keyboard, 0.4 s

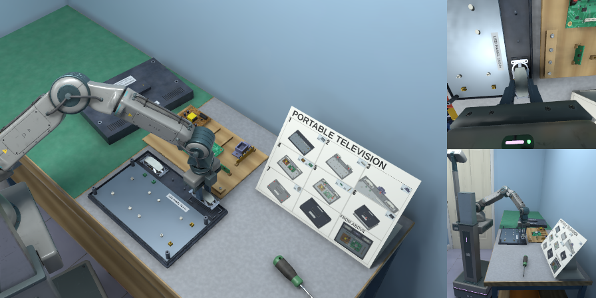R -69 1209 893, 0 100 0, 67 0 74, 26. Base. Camera 1286, -1 75 66, 100 1 0

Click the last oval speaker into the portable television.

> d1 f14 s2 x26
